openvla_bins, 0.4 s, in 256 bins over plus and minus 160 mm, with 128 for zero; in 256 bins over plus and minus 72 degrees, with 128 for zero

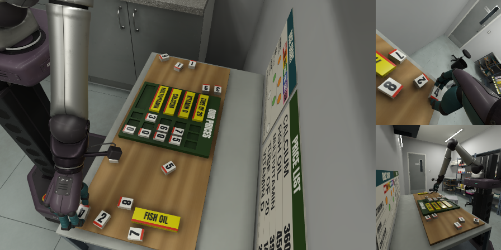R -269 217 631, -7 60 79, -14 78 -61, 31, tips 15 24 124, 24 71 125, 7 70 125, -10 40 64, -21 39 58. Base. Camera 682, 7 -61 -79

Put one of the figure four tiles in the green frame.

132 108 114 129 123 122 43 128 130 128 128 125 128 127 125 128 128 128 125 128 129 126 128 128 128
